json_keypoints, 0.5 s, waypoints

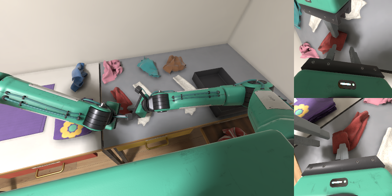R 491 -1 830, 40 65 -64, 86 -51 1, 0. L 452 54 857, 48 -24 -84, -76 37 -54, 44. Base. Head -12 54. Camera 127 -16 1412, 57 -12 -81, -21 -98 0
{"right": {"points": [443.3, -79.7, 907.1, 482.3, 4.1, 829.8, 499.5, -6.2, 830.0]}, "left": {"points": [394.1, 83.0, 958.2, 427.5, 66.4, 839.7, 476.0, 42.4, 874.2]}, "base": [0.0, 0.0, 0.000], "head": [-0.211, 0.942]}

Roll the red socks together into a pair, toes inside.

{"right": {"points": [443.1, -79.7, 907.2, 481.8, 4.2, 829.9, 499.9, -6.6, 830.0]}, "left": {"points": [379.8, 89.7, 916.4, 438.2, 60.0, 810.9, 477.7, 40.8, 857.7]}, "base": [0.1, 0.0, 0.000]}
